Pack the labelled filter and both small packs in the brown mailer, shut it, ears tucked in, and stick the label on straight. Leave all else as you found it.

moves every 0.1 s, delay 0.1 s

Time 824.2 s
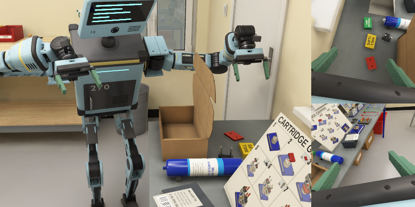C521 R438580489547546424415500447110e338573536 L599592548505577436400507500110e583597643

L496516487503501501500
L494525479505501502500
L494529475506501501500
L492534472507501501500
L491536470507501502500
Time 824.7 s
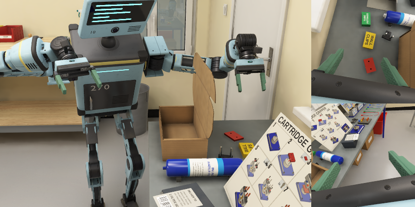C521 R439580489547546424415500447110e338572536 L596606537502582444400505503085e582603631

L492535470507501502500
L492535470507502502500
L492533472507501502500
L492531475506501501500
L494524480505501500500
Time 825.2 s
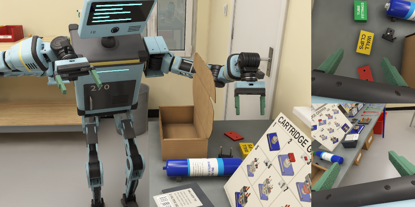C521 R439580489547546424415500447110e338572536 L591624521498589455400501506085e577608614

L496517486503500500500
L498509493501500501500
hold
L500499500500500500500
L500499500
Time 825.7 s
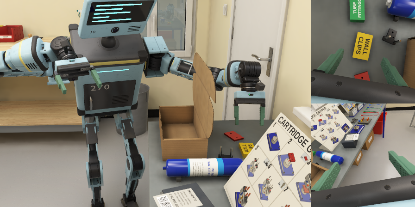C521 R439580489547546424415500447110e338572536 L590629517497591458400500506085e575609610

L500501499
L500510497
L500520494
L499530490
L498536488
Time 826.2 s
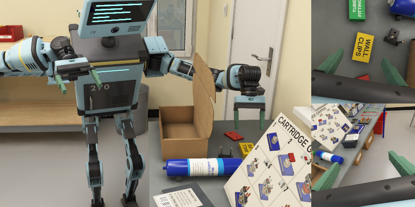C521 R439580489547546424415500447110e338573536 L590635515497591458400500506085e574611609

L499535488
L500530490
L499524491
L499518493
L499510496
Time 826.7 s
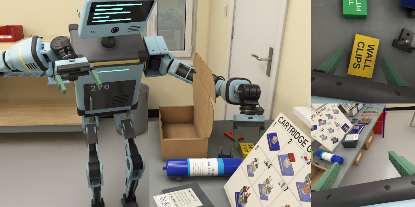C521 R439580489547546424415500447110e338573536 L589652509497591458400500507085e570617605

hold
hold
hold
L501500500500500500460
L501500500500500500460
L500500500500500500460
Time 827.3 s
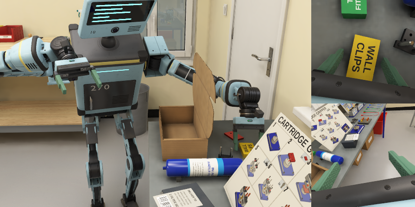C521 R439580489547546424415500447110e338572536 L589653509497591458400500507082e570618605

L499500500500500500460
L500500500500500500460
L500500500500500500490
L500500500500500500490
L500500500500500500490
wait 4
L500491500
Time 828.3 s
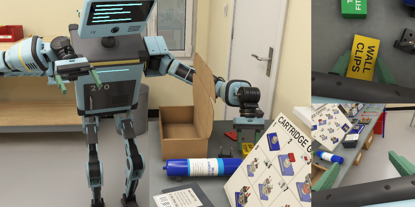C521 R439580489547546424415500447110e338573536 L589653509497591458400500507053e570618605

L499481501
L497472504499503498500
L493466509499505496500
L489461513498507495500
L487461515497509495500
